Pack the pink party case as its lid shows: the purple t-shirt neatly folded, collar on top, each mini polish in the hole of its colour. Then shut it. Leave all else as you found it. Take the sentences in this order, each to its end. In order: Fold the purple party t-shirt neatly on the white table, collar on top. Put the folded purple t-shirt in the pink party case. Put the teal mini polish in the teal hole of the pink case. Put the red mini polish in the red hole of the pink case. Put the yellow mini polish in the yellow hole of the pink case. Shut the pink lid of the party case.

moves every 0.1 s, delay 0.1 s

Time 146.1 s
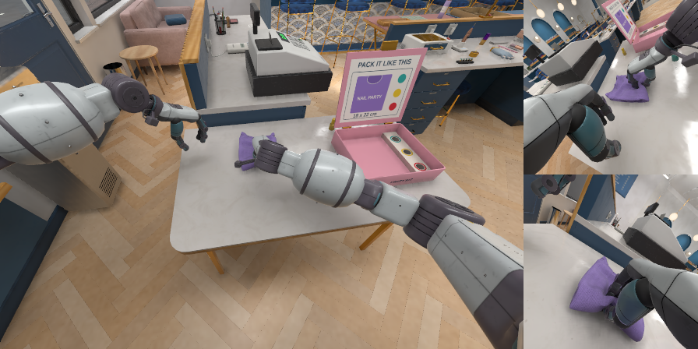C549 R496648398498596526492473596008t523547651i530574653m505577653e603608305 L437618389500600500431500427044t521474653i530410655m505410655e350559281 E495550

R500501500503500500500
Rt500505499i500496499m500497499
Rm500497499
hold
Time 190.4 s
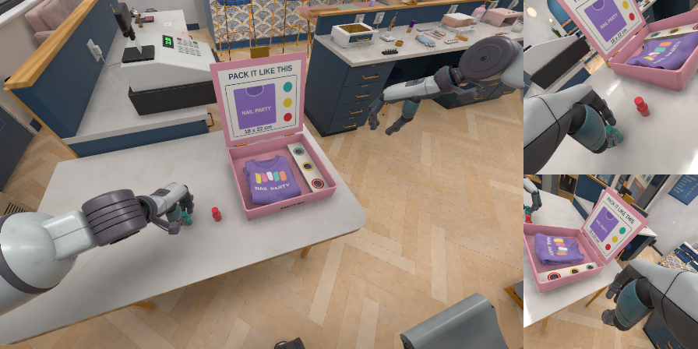C551 R595600381500600500423500564025t521535654i530581655m506581654e669534268 L439640322500600500491500400014t522459654i530424655m506424655e343573228 E480552

Li500505500m500499499
Lt500497499i500501500m500502499
Lt500493499m500504500
Lt500492499i500501499
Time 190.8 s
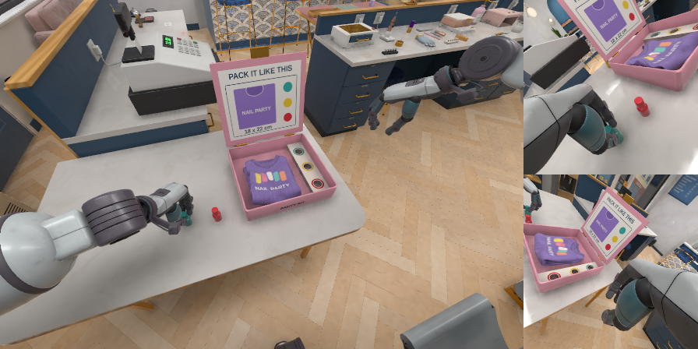C551 R595600381500600500423500564025t521535654i530581655m506581654e669534268 L439640322500600500491500400012t522459653i530427655m505425655e343573228 E480552

Lt500492498i500502499
Li500503498m501504498
Li500503499
hold
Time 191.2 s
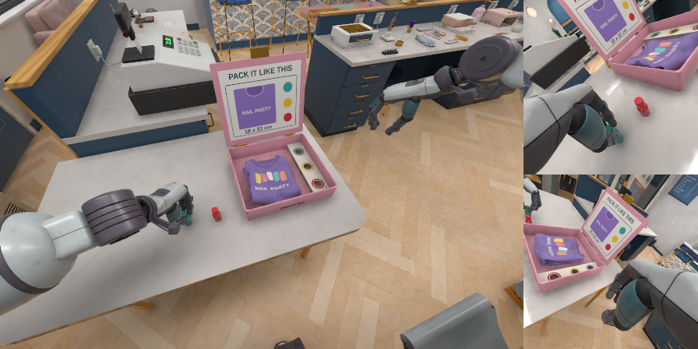C551 R595600381500600500423500564025t521535654i530581655m506581654e669534268 L439640322500600500491500400010t522457653i530427654m506425655e343573228 E480552

hold
L500493500t500493498m500505498
L500486500
L500480501
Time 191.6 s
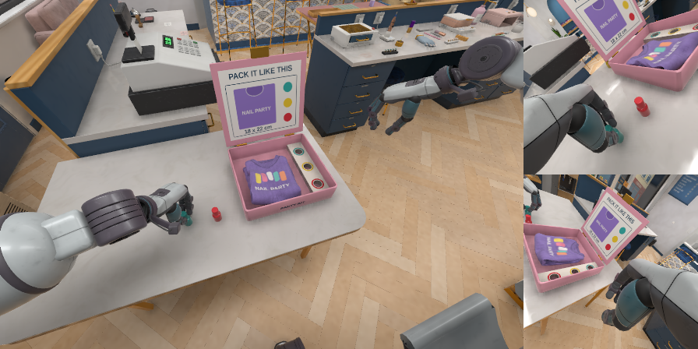C551 R595600381500600500423500564025t521535654i530581655m506581654e669534268 L439638322500600500491500400010t522457653i530428654m506425655e343572228 E480552

L500479500
L501479500
L501480501
L501482502e500490507
